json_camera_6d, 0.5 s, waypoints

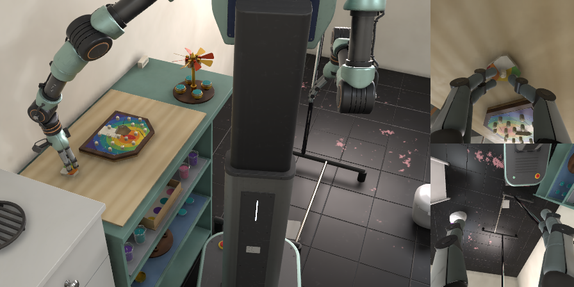R 414 -161 1767, -1 78 63, -100 -7 7, 126, tips 0 -75 146, 12 74 147, -12 74 147. L -490 70 1673, 16 75 64, -57 -46 68, 19, tips 0 19 146, 12 -17 147, -12 -17 147. Base. Camera 1955, 1 -78 -63
{"right": {"position": [0.414, -0.161, 1.767], "rotation": [-0.098, 0.627, -0.773, -0.995, -0.068, 0.071], "gripper": 0.126, "thumb": [0.000, -0.075, 0.146], "index": [0.012, 0.074, 0.147], "middle": [-0.012, 0.074, 0.147]}, "left": {"position": [-0.490, 0.070, 1.673], "rotation": [-0.806, 0.475, -0.354, -0.569, -0.457, 0.684], "gripper": 0.019, "thumb": [0.000, 0.019, 0.146], "index": [0.012, -0.017, 0.147], "middle": [-0.012, -0.017, 0.147]}, "base": [0.000, 0.000, 0.000]}

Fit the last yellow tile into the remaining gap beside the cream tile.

{"right": {"position": [0.414, -0.161, 1.767], "rotation": [-0.098, 0.627, -0.773, -0.995, -0.068, 0.071], "gripper": 0.126, "thumb": [0.000, -0.075, 0.146], "index": [0.012, 0.074, 0.147], "middle": [-0.012, 0.074, 0.147]}, "left": {"position": [-0.491, 0.069, 1.673], "rotation": [-0.806, 0.475, -0.354, -0.570, -0.457, 0.683], "gripper": 0.000, "thumb": [0.000, 0.011, 0.146], "index": [0.012, -0.007, 0.147], "middle": [-0.012, -0.006, 0.147]}, "base": [0.000, 0.000, 0.000]}
